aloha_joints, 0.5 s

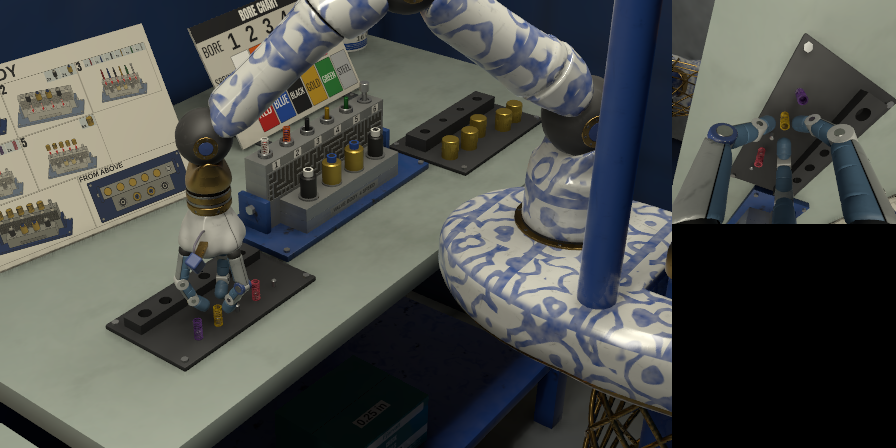R joints -52 43 -3 90 3 47 48, 391 396 54, -1 0 -100, 100 1 -1, 23, tips 0 -20 147, 16 10 147, -17 10 147. Torso joints 542. Base. Camera -531 1280 938, 54 -67 -52, -78 -62 -1
[-0.903, 0.758, -0.045, 1.575, 0.048, 0.814, 0.833, 0.16, 0.000, -0.020, 0.147, 0.016, 0.010, 0.147, -0.017, 0.010, 0.147, 0.542, 0.000, 0.000, 0.000]

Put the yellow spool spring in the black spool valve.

[-0.901, 0.784, -0.043, 1.577, 0.049, 0.784, 0.831, 0.09, 0.000, -0.014, 0.147, 0.011, 0.007, 0.147, -0.013, 0.008, 0.147, 0.542, 0.000, 0.000, 0.000]
